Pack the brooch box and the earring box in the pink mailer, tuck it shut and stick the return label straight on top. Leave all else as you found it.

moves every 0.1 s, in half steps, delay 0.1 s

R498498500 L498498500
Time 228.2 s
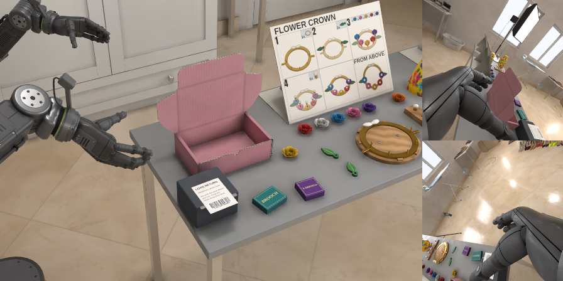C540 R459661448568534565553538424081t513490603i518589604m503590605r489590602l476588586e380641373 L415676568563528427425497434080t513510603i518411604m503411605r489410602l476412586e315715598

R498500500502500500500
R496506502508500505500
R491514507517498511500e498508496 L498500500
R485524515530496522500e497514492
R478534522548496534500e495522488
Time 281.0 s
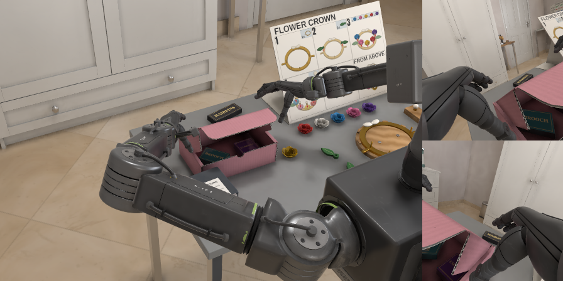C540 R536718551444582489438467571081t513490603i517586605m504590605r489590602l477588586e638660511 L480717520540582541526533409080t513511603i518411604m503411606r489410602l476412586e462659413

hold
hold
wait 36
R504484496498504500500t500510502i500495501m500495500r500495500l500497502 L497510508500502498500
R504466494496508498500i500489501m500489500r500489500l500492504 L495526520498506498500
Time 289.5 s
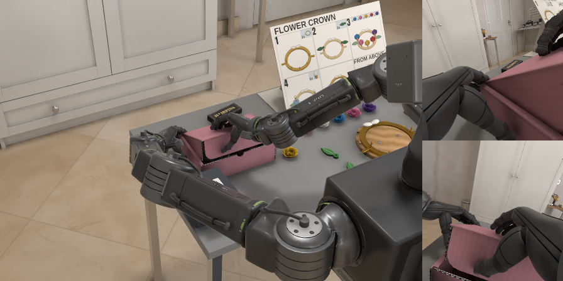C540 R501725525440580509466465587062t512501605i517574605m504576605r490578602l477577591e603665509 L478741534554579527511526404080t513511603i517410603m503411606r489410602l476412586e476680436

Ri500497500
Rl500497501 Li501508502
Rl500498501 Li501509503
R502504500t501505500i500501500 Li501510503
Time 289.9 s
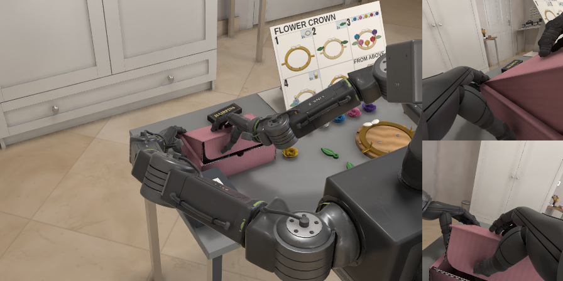C540 R501725526439579509466464587059t512501605i517570606m504575605r490578602l477575591e603666509 L478741534554579527511526404080t513511603i518411604m503411606r489410602l476412586e476680436

R502508498502500502500t501503500i500502500 Li501511503
R500514496t501502500m500501500l500499500 Li501512503
R499520492498498500500t500502500i500502500 Li501512503
R497522490490498495500
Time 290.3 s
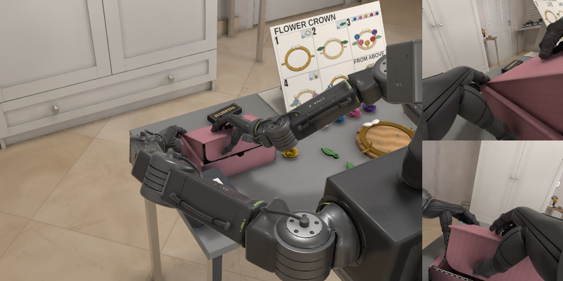C540 R502726525439579510466463587062t512499604i517572606m504575605r490578602l478576591e603668509 L478740534554579527511526404080t513511603i518414605m503411606r489410602l476412586e476680436

R495524488481498491500t501503501i500502500
R495524490473498486500t501506501i500500499m500499500r500499500l499497501e480482493
R497522490473500486500t501508501i500498500m500498500r500497501
R501518492477500488500t501509501r499497501 Li500509502
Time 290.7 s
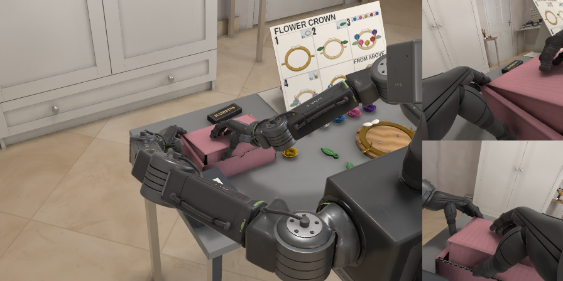C540 R501730523444583500464475590062t512499605i517572605m504576605r490581601l477575591e601666508 L478740534554579528511526404080t513511603i518416606m503411606r489410602l476412586e476680436

R502518494482500493500t501511501i500497500m500497500r499497501
R502518496486500495500t501511500i500497500r499497501
R500520496488500495500t501508500i500498500r499497501
R500520498t500505500i500501500m499498500r499497501 L502502498
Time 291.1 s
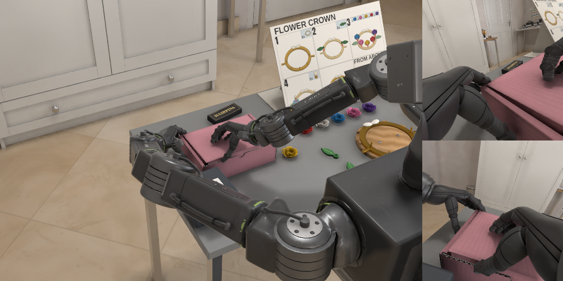C540 R501731522446584495463482591057t513503605i517569605m504575605r491584601l477574592e600665508 L478740534554579528511526404080t513511603i518416606m503411606r489410602l476412586e476680436

R500520500492500497500t500502500r499497501 L500502500
R500512500t499502500i500504500m499500500l500501500 L492492499500500500500
R500498500t498501500i500505500r498497501l500504499 L482476501
R498480500i501500500m500497500r498497501l500502499 L472450500500498500500
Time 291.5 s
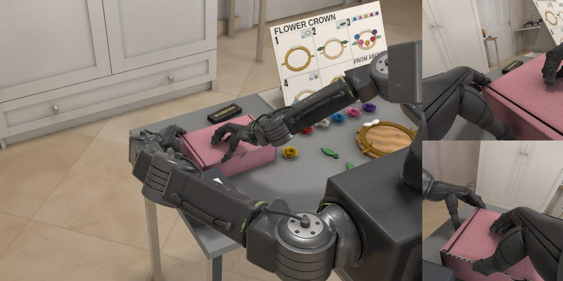C540 R502732522448585492463485592058t515503605i517572606m504575605r492585601l477576592e600665508 L477739534554579528511526404080t513511603i518419606m503411606r489410602l476412586e476680436

R498458498t498501500i500503500m500501500r498498501l500502499e500464496 L468420496
R500446498 L473410492i500500499
R502446496500500500500t500498500i500504500m500503500r500494500l500501500e500468498 L483418491i500490498e483458483
R504464498e500472496 L491444491i500487497
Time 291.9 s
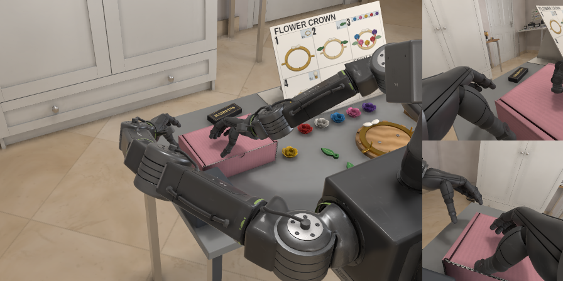C540 R501727522448585492463486592058t513504605i518575606m504575605r490583602l477577591e600660507 L473728534554579528512526404080t513511603i518423607m503411606r489410602l476412586e474674435

Re500486498
R502492500l500501500 L500488498
hold
L502496498
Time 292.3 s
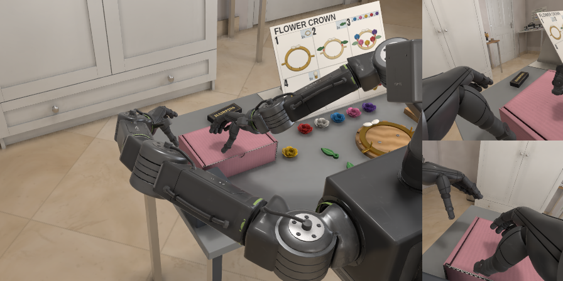C540 R501723522448585492463486592061t513502605i518576606m504576605r490577602l477578591e601657507 L472723533554579528512526404080t513511603i518413605m503411606r489410602l476412586e472670433

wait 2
Rt500498500i500502500m500501500r500499500
Rt500495500i501506500m500504500r500486497l501494502
Rt500490499i502510499m501509500r501464483l503472499
Rt500489499i502510499m502511500r501461466l506456482
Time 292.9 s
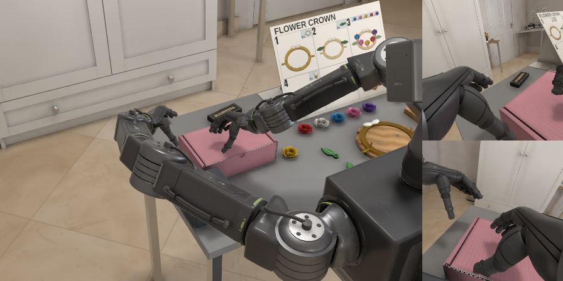C540 R501723522448585492463486592065t513500605i518579606m504578605r490574602l477577591e601657507 L472723533554579528512526404080t513511603i518413605m503411606r489410602l476412586e472670433

Ri501507499m502509500r501473458l504463463
Rm501505500l502483464
Rr501498490l500497478
Rr500500498l500501492
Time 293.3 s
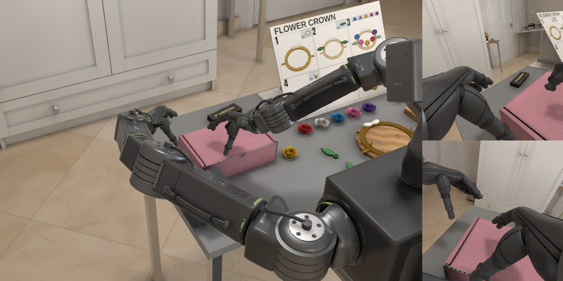C540 R501723522448585492463486592081t513490603i520589604m505589605r491534560l482531560e601657507 L472723533554579528512526404080t513511603i518413605m503411606r489410602l476412586e472670433

R504500498t500507501i500497501m500497500r500500498l500501495 L504498498t500497501i500502501m500503500r501503500l500502501
R513500491502498504500t500512501i500492501m500492500 L510496501496500500500t500492501i500508500m500508499r501508500l501506503
R526500480505494508500t500515501i500489501m500488500 L518492503492500497500t500489501i500511500m500511500r500512500l501508504
R547502461511490515500t500513500i500488500m500488500 L533488508482502493500t500488501i500510500m500512500r500511500
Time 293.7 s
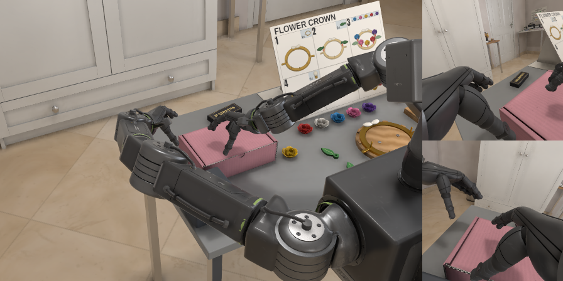C540 R502723522447585492462485592073t513498604i520583606m505584605r491534556l482533550e603658508 L472723533554579527512525404075t513506604i518419606m504416605r490415602l477416588e473670433

R562502446519484519500t500512500i500489500m500488500e572542523 L547484513477504490500t500488500i500510500m500513500r500511500l500507503
R569502435524482524500t500507500i500489500m500488500e579548522 L559482516471506488500t500489500i500512500m500512500r500512500l500510502
R567502431530480524500t500505500i500493500m500492500e571550517 L559480518471506488500t500489500i500511500m500512500r500511500l500511501e548496550
R561502430532480522500t501515498m500496499r500500499l501500499 L551484514475506490500t500489500i500511500m500512500r500512500l500511500e541506541
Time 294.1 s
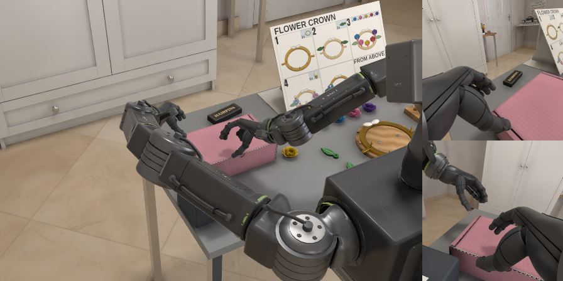C540 R511724514439580496457472586046t513511605i520569606m505569605r491534556l482533550e615664511 L479721535559579516511511401047t513492605i518433606m504431605r490430602l477427592e478667439

R555502432537480521500t500502500m500498500r501500500l501500500 L537488511480504493500t500490500i500513500m500512500r500512500l500511500e534514531
R547502433537480519500t500503500i500497500m500497500r501500500e546560503 L522494504t500491500i500513500m500512500r500512500l500512500
R543504433539482519500t501516496i499487498m500488498r500500498l500500499e546570501 Lt500490500i500507500m500505500l500512500
R539504435539482517500t499498500i500498500m500498500r499500500l499500500 Lt500490500i500505500m500505500r500506500l500505500
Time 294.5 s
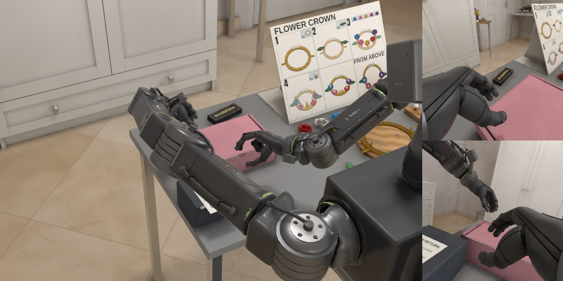C540 R519724503431572505453450573036t513517604i520566605m505565605r492534555l482533550e623673512 L485719537563578506509500400021t513480605i518447606m504445605r490445602l477441592e482668443

R535504434539482517500i501500500l500500501 Lt500495499i500505499r500504500l500504500
R531506434539484517500t499489502i501504501r500500501l500500501e519558493 Lt501482493i499512496m500508498l500502500
R525508432541484517500e519570489 L502498496t500497499i500501499m500501499
R519510429541486519500e515580485 Lt501487496i500505498m500503499
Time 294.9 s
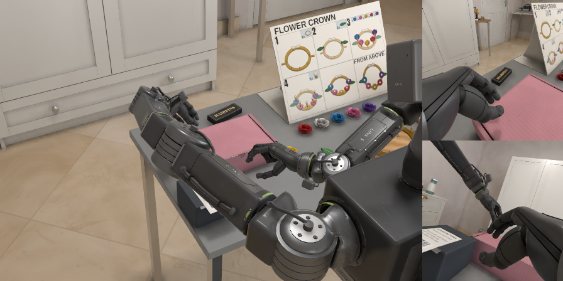C540 R524724494425565512452434558034t512517604i520563605m505563605r491534555l482533550e626680512 L485719537563578506509500400006t513470604i518454605m504449605r490449602l477447592e482668443

R511512427541488519500e506586478 Lt499507503i500494502m500498501
R498518420539492521500e490600469 Lt500503501i500498501m500500501
R482522414536496523500e475616456 Lt499507502i500496501m500499501
R458526411526506522500e459638435
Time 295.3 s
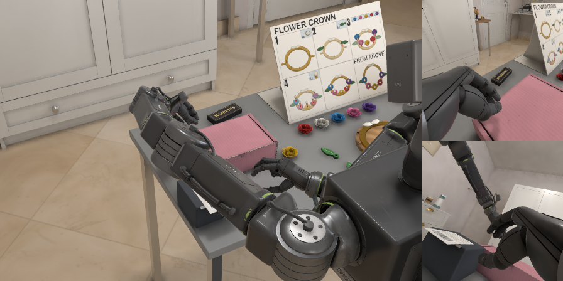C540 R526726483418553520456418538036t512515605i520563606m505564605r492534555l482533550e627694509 L485719537563578506509500400004t513468603i518452605m504450605r490450602l477447592e482667443

R438528415516516523500e446650410
R425528428501524520500e438646391
R422528444491528515500e438628383
R435522463487526511500e447594400
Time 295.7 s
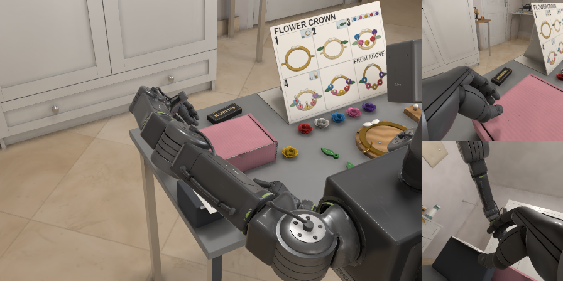C540 R516730469414539532470410531036t512515605i520563606m505564605r492534555l482533550e617722491 L485719537563578506509500400008t512471604i518450605m504450605r490450602l477447592e482668443

R454516477487520507500e462562423 L502498498
R475508488492512503500e477534456
hold
hold
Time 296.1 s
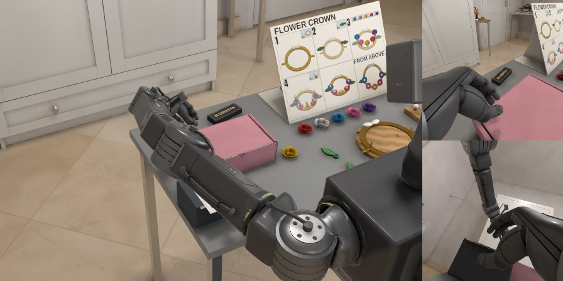C540 R508733465416538539478411539036t512515605i520563606m505564605r492534555l482533550e612729482 L485719537563578506509500400008t512471604i518450605m504450605r490450602l477447592e482668443

hold
hold
R498498504t500506500i500494500m500495500
R495498508e504504494
R491498517t500506500i500494500m500495500e507506492
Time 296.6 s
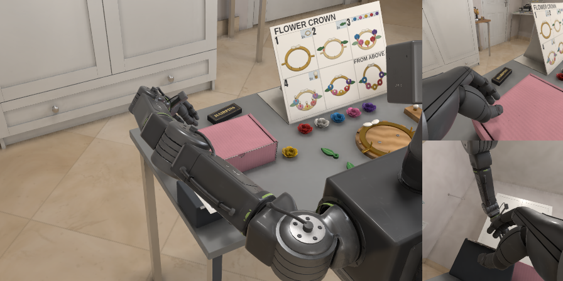C540 R507733466416538539478411540031t512517605i520561606m505562605r492534555l482533550e612730482 L485719537563578506509500400008t512471604i518450605m504450605r490450602l477447592e482668443

R490500523t500505500i500494500m500495500e507506492
R488500525t500505500i500494500m500495500e502502498
R488500523t500505500i500494500m500495500e498498502
R491498517t500504500i500493500m500495500
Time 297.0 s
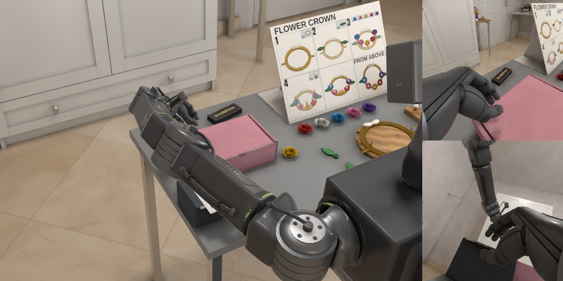C540 R506733469416538539478411540020t513523605i520554606m505556605r492534555l482533550e613731481 L485719537563578506509500400008t512471604i518450605m504450605r490450602l477447592e482668443

R495498510t500505500i500494500m500495500
Rt500505500i500493500m500495500
Rt500505500i500493499m500495500
Rt500505500m500495500
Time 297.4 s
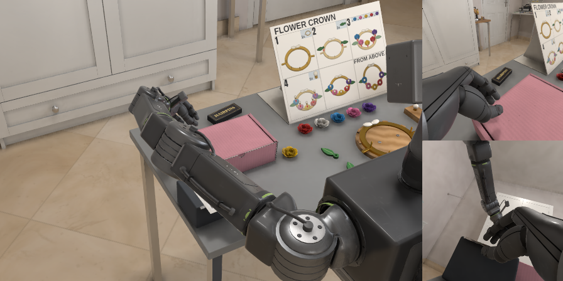C540 R504733471416538539478411540006t513529605i520546606m505549605r492534555l482533550e612730481 L485719537563578506509500400008t512471604i518450605m504450605r490450602l477447592e482668443

Rt500505500m500495500
Rt500506500m500495500
Rt500505498i499498499m500498499
R500500500t501510496i498495498m499496497r500500498l501500498
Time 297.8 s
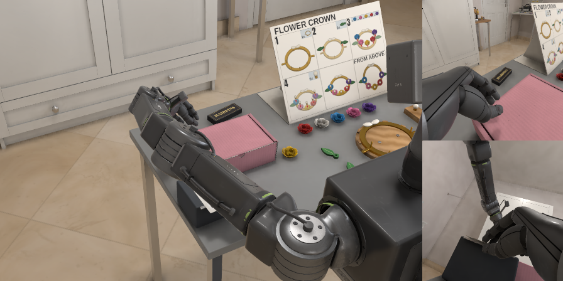C540 R504733471416538539478411540000t513532606i521543605m506546606r492534555l482533550e612730481 L485719537563578506509500400008t512471604i518450605m504450605r490450602l477447592e482668443

Rt501514494i497493497m499494495
Rr500500497
R502498500t502512495l501500498
R502494500r500500498
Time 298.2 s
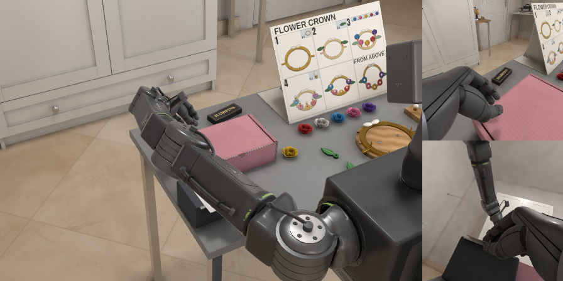C540 R504733471416538539478411540000t512534604i519542605m505546605r492534553l483533548e612730481 L485719537563578506509500400008t512471604i518450605m504450605r490450602l477447592e482668443

R502486500496500498500r500500498l500500498
R504474498492500495500r500500498l500500498
R504462496488500493500i499493497m500495498r500500498l500500498e504502498
R504450496486500493500e505506492
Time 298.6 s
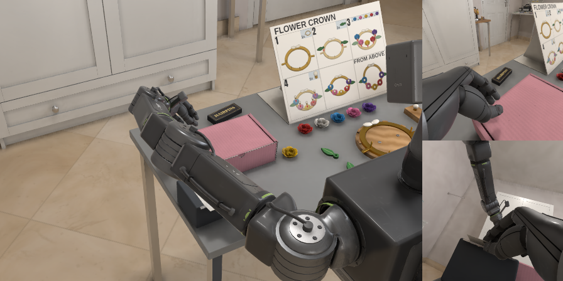C540 R504731471417540539477412541000t512534604i519542605m505544604r492534551l482533546e612730481 L485719537563578506509500400008t512471604i518450605m504450605r490450602l477447592e482668443

R504440498485500491500t501509496m500497499r500500498l500500498e500504494
R500430504485500491500t501506497i499495498m499498499e490494505
R495422510483500491500t501507498r500501498l500501499e479484514
R495418518483500491500i499496499l500501499e474474524
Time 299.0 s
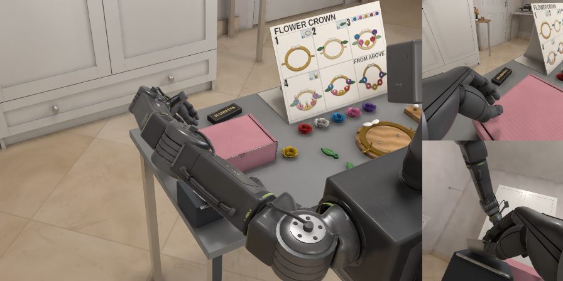C540 R504723471419547535473417549000t512534604i520542605m505545604r492533549l482533544e612731481 L485719537563578506509500400008t512471604i518450605m504450605r490450602l477447592e482668443

R496422530483500491500
R502436552487500491500
R510454577490500493500r499501499l500501499
R517472601e540460551
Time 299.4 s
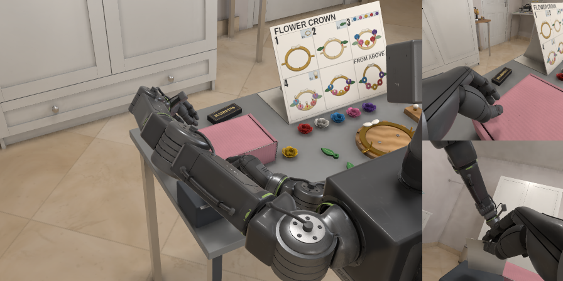C540 R504711475422555530468424556000t512534604i520542605m505545604r492534548l482534543e609726485 L485719537563578506509500400008t512471604i518450605m504450605r490450602l477447592e482668443

R521484618496502500500e554458552
R525490628498502500500
R524494632
R526498634498502500500
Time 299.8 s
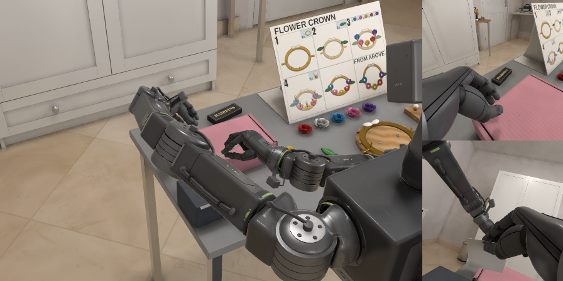C540 R507707496423557529467426559000t512534604i520542605m505545604r491535547l482535543e619718495 L485719537563578506509500400008t512471604i518450605m504450605r490450602l477447592e482668443

R526504632t501508497i498495497r500501500e552462532
R527512626498502500500t501509496i498494497m500497499
R526518616498502498500t501508497i498495498m500498499
R521518594498504498500
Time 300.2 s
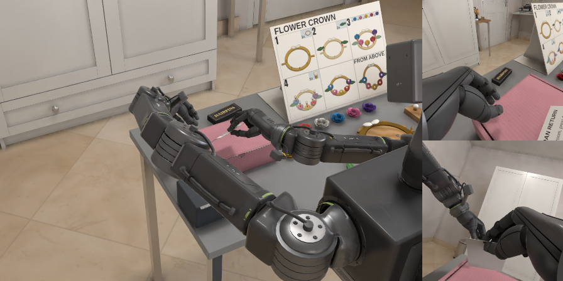C540 R511709518423558528467427560000t512534604i520541605m505545604r491536547l482535543e627713499 L485719537563578506509500400008t512471604i518450605m504450605r490450602l477447592e482668443

R515514567t502509497i498494498m500497499
R509510539498502500500t502510496m500496498
Rt502509497m500497499
Rt501507498i499496498m500498500
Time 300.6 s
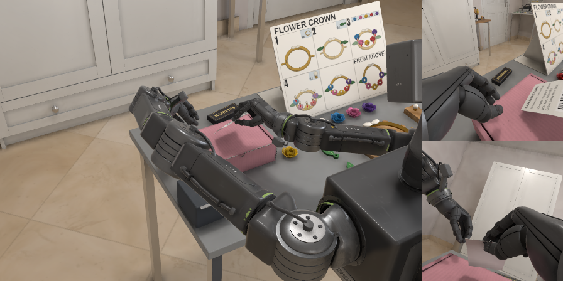C540 R513711528424559529467428561000t512534604i520541605m505545604r491536547l482535542e629711500 L485719537563578506509500400008t512471604i518450605m504450605r490450602l477447592e482668443

hold
Rm500498499
hold
R500500500500502502500
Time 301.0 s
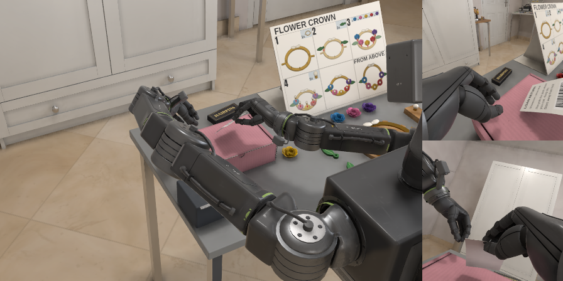C540 R513711529424559529468428562000t512534604i520541605m505545605r491536547l482535542e629711500 L485719537563578506509500400008t512471604i518450605m504450605r490450602l477447592e482668443

R498504502498506504500 L506500498
R495510508495512510500 L510502499
R491516515495520516500 L516504499
R488524521492524522500e464546465 L520504501
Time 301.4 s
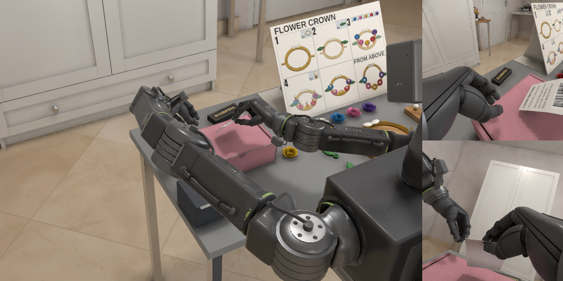C540 R513712530424557530471428563000t512534604i520541605m505545605r491536547l482535542e628713499 L486719537563578506509500400008t512471604i518450605m504450605r490450602l477447592e482668443

R486530523492524522500e461548461 L522504502
R491534517493520518500t502509497i498494498m500496499e467540463 L524504502
R495540508495514512500t502510496i498494497m500496498e476534468 L524506502
R502540498496508506500t502509496e490526475 L528506502
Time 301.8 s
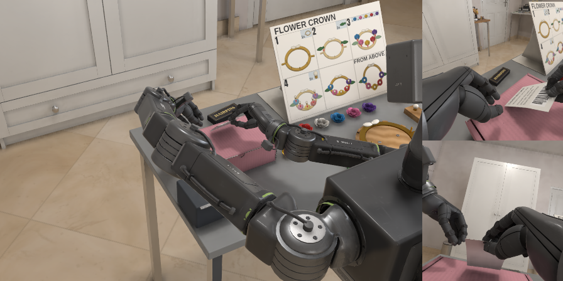C540 R511716534422550537487429569000t512534604i520541605m505545605r491536547l482535542e623721493 L489720538563578506509500400008t512471604i518450605m504450605r490450602l477448592e482667443

R507540488496504500500t502507498i498495498m500498499 L534508504
R507538484494502498500 L544510507
R507534486 L553514510
R505530488496500498500 L561518513
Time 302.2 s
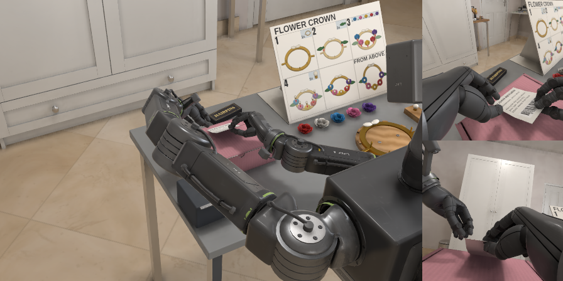C540 R511723533423550539491430571000t512534604i519541605m506545605r491536547l482535542e622724490 L494722539563578506509500400008t512471604i518450605m504450605r490450602l477448592e483667444

R505522492496500498500 L563522513
R504514494 L555522510
L544522505
L530522500
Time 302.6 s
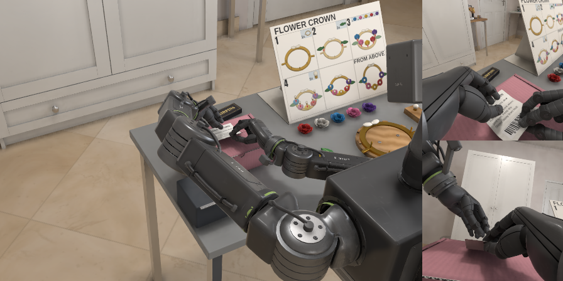C540 R512727532423552538490432573000t512534604i519541605m506545605r491536547l482535542e623726488 L503726541563578506509500400008t512471604i518450605m504450605r490450602l477448592e485667446

L520522497
L512520497
L508514497
L506510496
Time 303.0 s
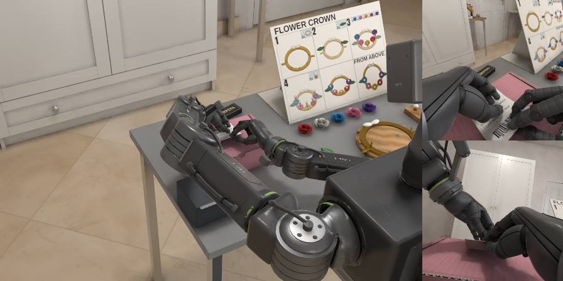C540 R512728532423552538490432573000t512534604i519541605m506545605r491536547l482535542e623726488 L507729541563578506509500400008t512471604i518450605m504450605r490450602l477448592e486669447

hold
hold
hold
Rt501505498i499497499 Lr499498501
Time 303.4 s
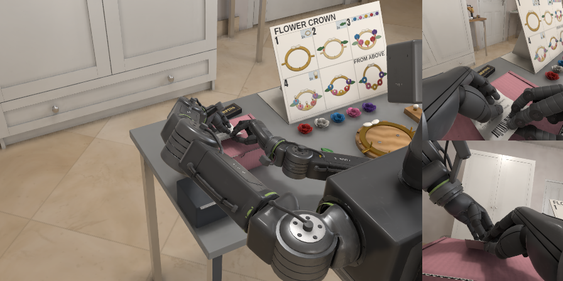C540 R512728532423552538490432573000t512534604i519541605m506545605r491536547l482535542e623726488 L508730542562578506509501400008t512471604i518450605m504450605r490450602l477448592e486669447

Rt500502500i500499500m500499500
Rt500499500i500501500m500501500
Rt500499500i500501500m500502500
Rt500498500i500502500m500502500
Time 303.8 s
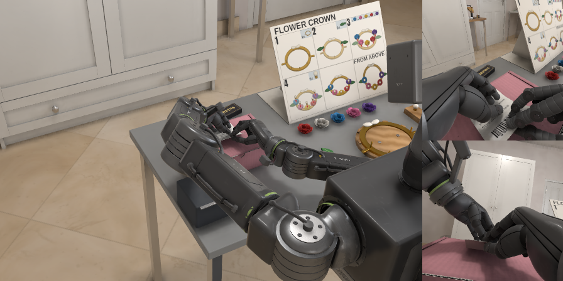C540 R512728532423552538490432573000t512533605i519542605m506546605r491536547l482535542e623726488 L508730541562578506509501400008t512471604i518450605m504450605r490450601l477448592e486669447

Rt501498500i501507501m500503500
Rt501495500i501511500m500506500r500499501l500500501 Lr499498502
Rt501491500i501515500m500507500 Lr499497502
Rt501490499i500511499r500498505l500499503
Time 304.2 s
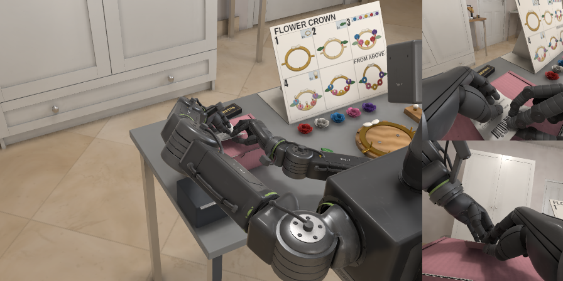C540 R512728532423552538490432573007t511529604i519546606m506551605r491535547l482535543e623726488 L508730542562578506509501400008t512471604i518450605m504450605r490450602l477448592e486669447

Rt502491499i500506500r500499504l501497504
Rl501498505
Rt503496500r500500502l500500503 Lr499495502
Rl500500502
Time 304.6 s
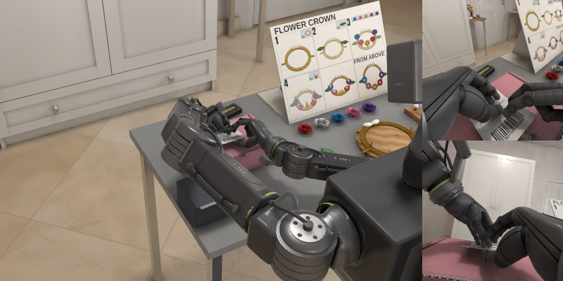C540 R512728532423552538490432573021t512521604i519555605m506555605r492534552l482532547e623726488 L508730541562578506509501400008t512471604i518450605m504450605r490451601l477448592e486669447

Rt502499501r500500502
Rt502500501l500500501 Lr499494503
Rt500502501r500500502l501500501
R502500500498500500500t499505500r500500502 Lr499493503
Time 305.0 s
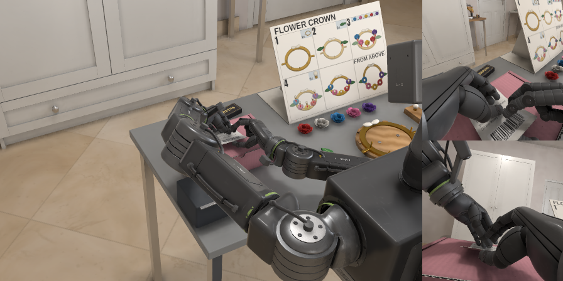C540 R512728532423552538490432573023t514519604i519555606m506555605r492534554l482533549e623726488 L508730541562578506509501400008t512471604i518450605m504450605r490451601l477448592e486669447

R504498498492500495500
R506498494484500493500
R509496489479500488500 Lr499492502
R511496483473500486500
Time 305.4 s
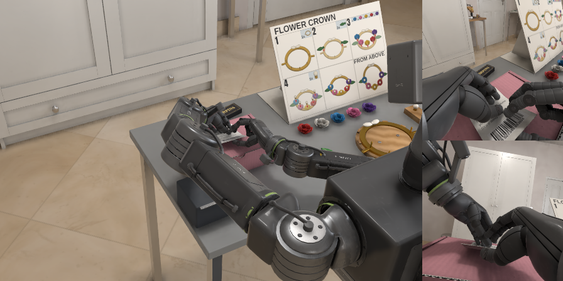C540 R512728531424555536489435575019t513524604i519555606m506555605r492534555l482533550e623725489 L508730541562578506509501400008t512471604i518450605m504450605r490451602l477448592e486669447

R514496475473498484500e510476525
R516498469477498486500e511478521
R516498471483498489500 Lr498492503
R514498477488500493500
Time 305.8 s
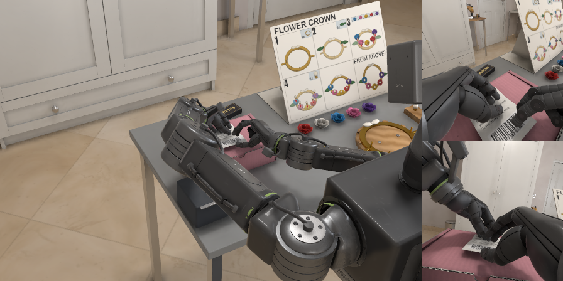C540 R515728527429565526484449584018t513524604i519554606m506555605r492534555l482533550e625722492 L508730541562578506509501400008t512471604i518450605m504450605r490451602l477448592e486669447

Lr498491503
hold
hold
hold
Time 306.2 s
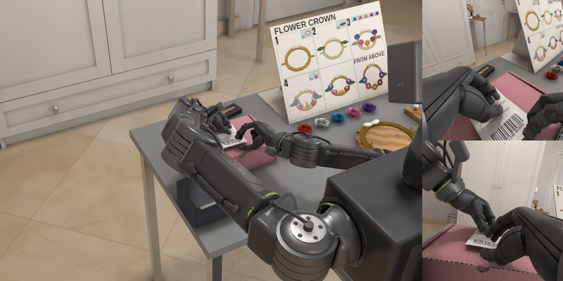C540 R516727525430568523483453586018t513524604i519554606m506555605r492534555l482533550e626721493 L508730541562578506509501400008t512471604i518450605m504450605r489450602l477448592e487669447

hold
Lr499490503
R500500500
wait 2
R509492493t500494500i501506500m500506500 L503504492
R519482485t500489500i501512500m500512500 L507504484r498490503
R538464471t500484500i500516500m500516500 L512504469
R553448462t500482500i500518500m500518500 L521506455r498492503
